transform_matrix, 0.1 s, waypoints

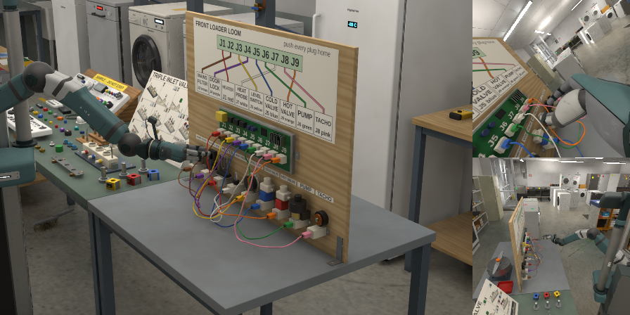R 437 719 278, -12 98 -13, 99 12 -2, 11, tips 15 28 125, 15 65 125, 7 43 75. Base. Camera 2496 256 995, -91 25 -33, 27 96 -1
matrix: 0.000 0.992 -0.124 0.437 0.135 0.123 0.983 0.719 0.991 -0.017 -0.134 0.278; gripper: 0.011; thumb: 0.015 0.028 0.125; index: 0.015 0.065 0.125; middle: 0.007 0.043 0.075
base: 0.000 0.000 0.000

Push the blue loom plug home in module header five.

matrix: 0.000 0.993 -0.122 0.437 0.135 0.121 0.983 0.718 0.991 -0.016 -0.134 0.278; gripper: 0.013; thumb: 0.015 0.027 0.125; index: 0.015 0.065 0.126; middle: 0.006 0.043 0.074
base: 0.007 0.000 0.039
